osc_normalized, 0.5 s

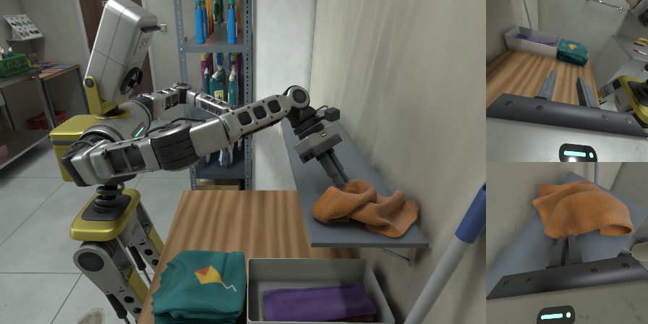R 664 -287 1193, 51 -45 -73, -66 -75 0, 8. L 391 167 1073, 0 -96 -28, -100 0 0, 39. Base. Camera 462 -931 1559, -3 89 -45, 100 3 -1

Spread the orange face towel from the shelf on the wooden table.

[-0.055, 0.047, 0.302, -0.027, -0.032, 0.048, 0.88, 0.000, 0.000, 0.000, 0.000, 0.000, 0.000, 0.29, 0.000, 0.000, 0.000]
